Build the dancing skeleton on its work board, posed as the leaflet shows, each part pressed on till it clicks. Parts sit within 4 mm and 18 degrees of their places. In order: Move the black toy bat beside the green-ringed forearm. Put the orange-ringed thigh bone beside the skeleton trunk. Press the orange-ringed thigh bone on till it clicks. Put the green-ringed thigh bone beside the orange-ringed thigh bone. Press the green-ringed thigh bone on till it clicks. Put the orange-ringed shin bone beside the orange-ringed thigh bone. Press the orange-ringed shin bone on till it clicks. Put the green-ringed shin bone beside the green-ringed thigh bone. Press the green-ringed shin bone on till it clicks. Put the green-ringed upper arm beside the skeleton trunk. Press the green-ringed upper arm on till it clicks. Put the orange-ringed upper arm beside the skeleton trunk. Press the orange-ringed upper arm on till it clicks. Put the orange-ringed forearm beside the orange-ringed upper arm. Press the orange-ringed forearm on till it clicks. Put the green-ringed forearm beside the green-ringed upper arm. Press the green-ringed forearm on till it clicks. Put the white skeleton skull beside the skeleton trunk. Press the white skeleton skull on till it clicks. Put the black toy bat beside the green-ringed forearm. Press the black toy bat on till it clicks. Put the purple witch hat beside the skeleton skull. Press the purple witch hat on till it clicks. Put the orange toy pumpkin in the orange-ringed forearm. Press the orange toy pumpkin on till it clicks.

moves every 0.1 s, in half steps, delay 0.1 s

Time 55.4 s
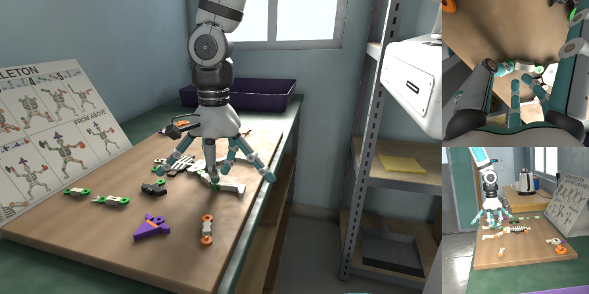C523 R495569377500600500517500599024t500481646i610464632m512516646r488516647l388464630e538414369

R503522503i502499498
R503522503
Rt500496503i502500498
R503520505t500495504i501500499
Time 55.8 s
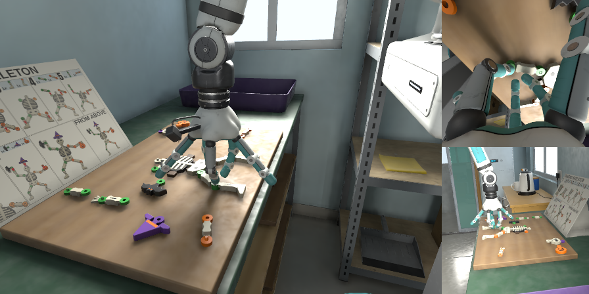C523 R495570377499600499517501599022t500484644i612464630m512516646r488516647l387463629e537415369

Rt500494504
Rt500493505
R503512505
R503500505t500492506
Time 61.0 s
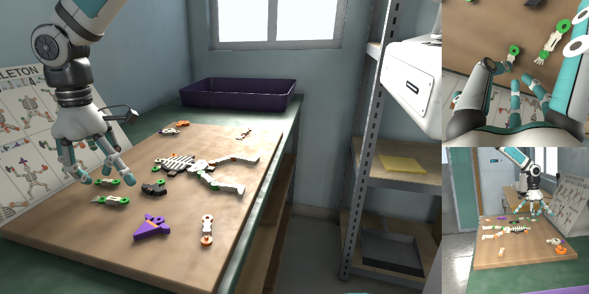C523 R431566376500600500425500434026t500477648i613464629m512516646r488516647l387463629e514445366

R513488509500448500500
R515490511500442500500
R517492510500444500500
R512494507500458500500
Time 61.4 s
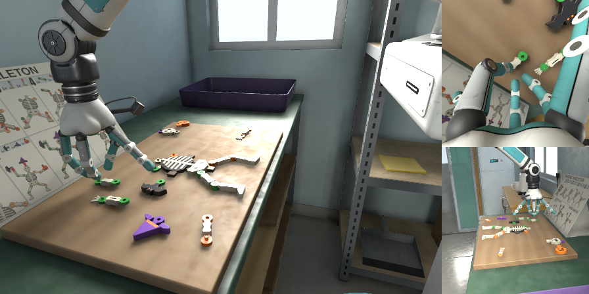C523 R433565378500600500456500410025t500480647i613464629m512516646r488516647l387463629e515443367

R507496504500474500500
hold
R502498501500498500500
hold
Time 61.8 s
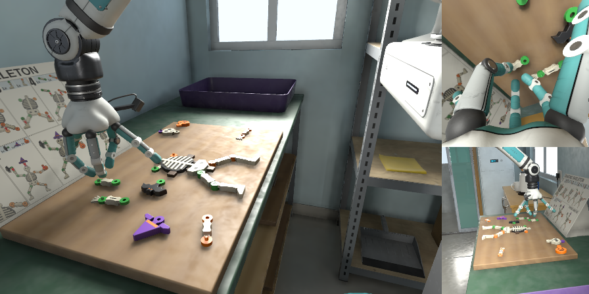C523 R434564379500600500472500404025t500480647i613464629m512516646r488516647l387463629e516441367

hold
R504514501t500501500r501499499
R506528498t500504498i498501502m498498499r503496498l502501502
R504528499t500501500i500499500m499499500r501498500l501500500
R502520499t500501499i500499500m499499499r501499499
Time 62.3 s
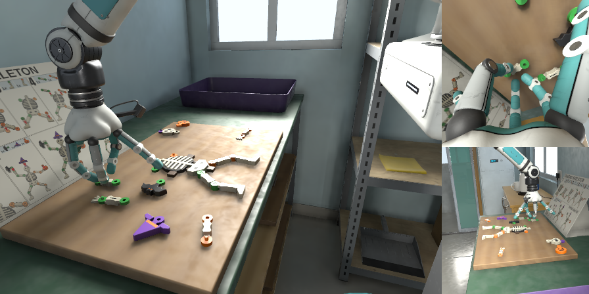C523 R435569379500600500471500404021t500482646i612464630m511516646r489515646l388464630e515443368

R502512501t500502499i497501503m499498499r501499499l502501502
R502506501t500502500i500500499m499498500r501499500l498500499
Rt500503501i501500499m498498501r502498501
Rm498498501
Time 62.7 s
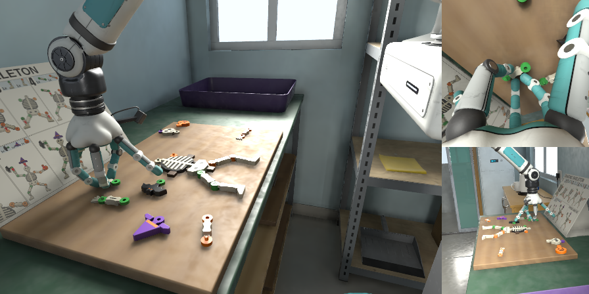C523 R435571379500600500471500404018t500483646i610464632m510514646r490514646l388464630e514445368

Rt500504501m498497501r502497501
Rt500505500m497496500r503496500
Rt500500499m497495500r503495500
Rt500503498m498498498r501497498
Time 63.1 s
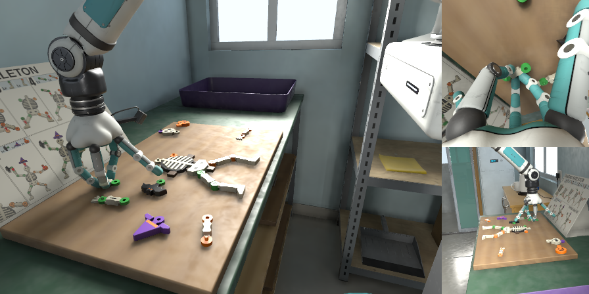C523 R435571379500600500471500404013t500486648i611464631m508512648r492512648l387464629e514445368

Rt500504497i499500500m498497497r502497497l503500502
Rt500506498i498501502l504501504
R502492501t500505498i497501502m499498499r501498498l504501504
R502486501i499501501l502501502
